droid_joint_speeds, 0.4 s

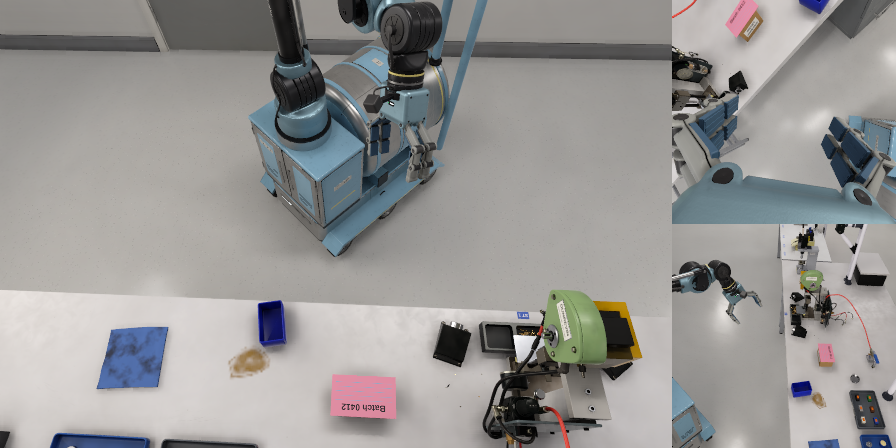R joints -81 -8 92 -18 69 -82, 419 548 270, 33 32 -89, -17 -91 -38, 120. Camera 840 851 938, -32 -37 -87, -74 67 -2

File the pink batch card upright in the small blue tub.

[0.50, 0.39, 0.03, 0.56, 0.08, -0.32, 0.00]
